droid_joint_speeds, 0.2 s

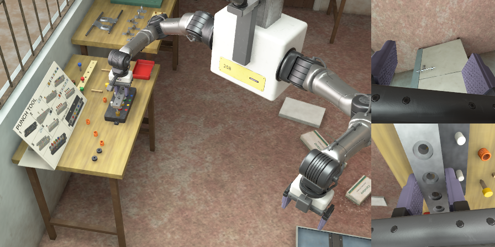R joints -38 54 30 125 -120 95 -16, 258 -498 93, 0 0 -100, 49 -87 0, 33. L joints 123 53 -119 63 108 -98 6, 577 512 436, 0 0 -100, 0 100 0, 94. Torso joints 366. Base. Camera 1327 685 1428, -57 -44 -70, -62 78 2

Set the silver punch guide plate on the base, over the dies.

[0.00, 0.00, 0.00, -0.01, 0.00, -0.01, -0.01, 1.00, 0.00, 0.00, 0.00, 0.00, 0.00, 0.00, 0.00, 0.00, 0.000, 0.000, 0.000, 0.00]
